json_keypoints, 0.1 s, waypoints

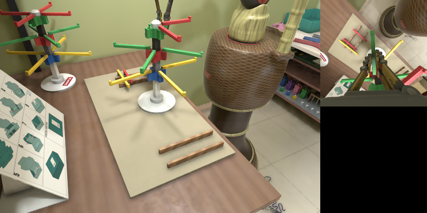R 437 -11 318, 1 -1 -100, -83 56 -1, 11. Base. Camera 685 897 634, -20 -76 -62, -97 25 0
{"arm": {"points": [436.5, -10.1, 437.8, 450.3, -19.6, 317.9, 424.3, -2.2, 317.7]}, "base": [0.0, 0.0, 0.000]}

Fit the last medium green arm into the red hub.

{"arm": {"points": [443.2, 14.7, 440.1, 452.3, 9.6, 320.1, 434.5, 19.6, 320.1]}, "base": [0.3, 0.5, 0.001]}
